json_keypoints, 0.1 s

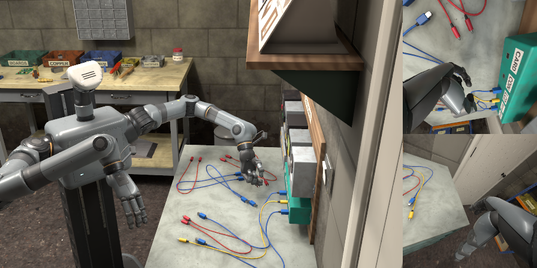R 501 -49 202, 0 0 -100, 100 0 0, 96, tips 17 -13 122, 29 106 123, 6 107 125, -18 107 121. L 508 491 108, 95 -24 -17, 20 9 98, 7, tips 18 -29 106, 25 -63 108, 6 -44 74, -13 -40 66. Base. Camera 1508 -473 1002, -74 51 -45, 58 81 -3
{"right": {"points": [501.3, -49.3, 322.2, 443.4, -49.3, 202.2, 559.4, -49.3, 202.2], "thumb": [16.8, -12.7, 121.9], "index": [29.1, 106.0, 123.5], "middle": [5.6, 107.0, 124.6], "ring": [-18.0, 106.8, 121.1]}, "left": {"points": [393.8, 520.1, 128.6, 511.0, 492.0, 121.5, 505.6, 489.7, 94.7], "thumb": [17.7, -29.5, 106.4], "index": [25.4, -62.6, 107.5], "middle": [5.6, -44.2, 74.0], "ring": [-13.1, -40.1, 66.1]}, "base": [0.0, 0.0, 0.000]}

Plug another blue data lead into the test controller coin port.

{"right": {"points": [503.0, -49.6, 321.4, 444.9, -49.6, 201.4, 560.9, -49.6, 201.4]}, "left": {"points": [386.9, 507.5, 156.4, 493.1, 465.2, 117.8, 483.1, 468.9, 94.7], "thumb": [17.8, -31.5, 106.4], "index": [25.4, -59.6, 107.5], "middle": [5.6, -43.2, 73.0], "ring": [-13.1, -40.1, 65.9]}, "base": [0.1, 0.0, -0.001]}
